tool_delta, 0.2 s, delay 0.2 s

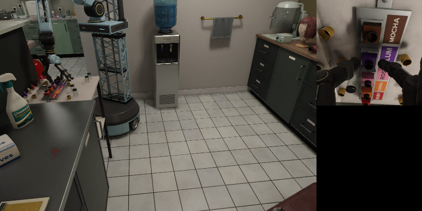R -744 574 1395, 2 98 -20, 99 1 12, 35, tips 0 -30 176, 30 108 170, 0 28 178, -30 104 171. Base. Camera 1486, -1 50 87, 100 2 0

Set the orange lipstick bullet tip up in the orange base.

R497499486500500501501t500499500i500514490m500501500r500519486
